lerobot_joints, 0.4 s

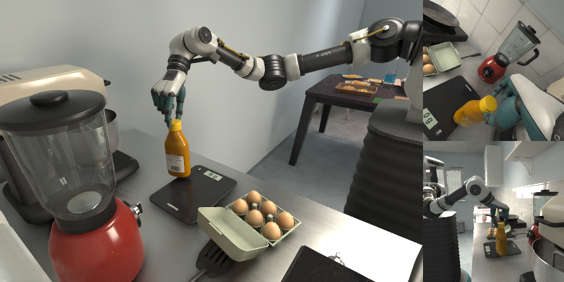R joints 39 61 72 77 -80 -32, 507 -586 1109, 14 5 -99, 94 31 15, 23, tips 15 20 124, 16 72 125, 6 45 63, -10 42 56, -22 42 51. Torso joints 397. Camera 948 -91 1388, -68 -56 -47, -62 78 -2
{"j1.pos": 39.2, "j2.pos": 61.5, "j3.pos": 72.2, "j4.pos": 76.7, "j5.pos": -80.0, "j6.pos": -31.9, "grip.pos": 24, "thumb_x.pos": 15.1, "thumb_y.pos": 20.3, "thumb_z.pos": 124.0, "index_x.pos": 15.8, "index_y.pos": 71.6, "index_z.pos": 124.9, "middle_x.pos": 6.3, "middle_y.pos": 44.7, "middle_z.pos": 62.7, "ring_x.pos": -10.4, "ring_y.pos": 42.1, "ring_z.pos": 55.8, "little_x.pos": -22.1, "little_y.pos": 42.0, "little_z.pos": 50.8, "t1.pos": 397.2}

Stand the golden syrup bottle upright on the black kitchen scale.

{"j1.pos": 47.7, "j2.pos": 53.0, "j3.pos": 69.4, "j4.pos": 74.9, "j5.pos": -91.0, "j6.pos": -42.4, "grip.pos": 8, "thumb_x.pos": 16.3, "thumb_y.pos": 35.1, "thumb_z.pos": 121.0, "index_x.pos": 17.2, "index_y.pos": 58.1, "index_z.pos": 122.0, "middle_x.pos": 6.3, "middle_y.pos": 44.7, "middle_z.pos": 62.6, "ring_x.pos": -10.6, "ring_y.pos": 42.3, "ring_z.pos": 55.7, "little_x.pos": -21.7, "little_y.pos": 42.0, "little_z.pos": 50.6, "t1.pos": 397.2}
